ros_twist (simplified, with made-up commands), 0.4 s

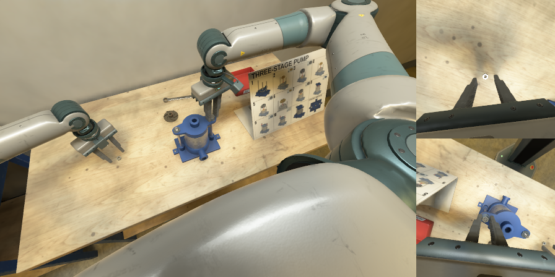R 457 -229 181, 0 0 -100, -17 99 0, 23. L 557 170 45, 0 0 -100, 40 -91 0, 50. Base. Head -28 60. Camera 116 -32 689, 44 -24 -86, -47 -88 0

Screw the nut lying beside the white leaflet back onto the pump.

right_twist: {linear: {x: 0.000, y: 0.000, z: 0.000}, angular: {x: 0.00, y: 0.00, z: 2.08}}
right_gripper: {position: 0.023}
left_twist: {linear: {x: 0.000, y: 0.000, z: 0.000}, angular: {x: 0.00, y: 0.00, z: 0.00}}
left_gripper: {position: 0.050}
cmd_vel: {linear: {x: 0.000, y: 0.000}, angular: {z: 0.000}}
head: {pan: 0.00, tilt: 0.00}
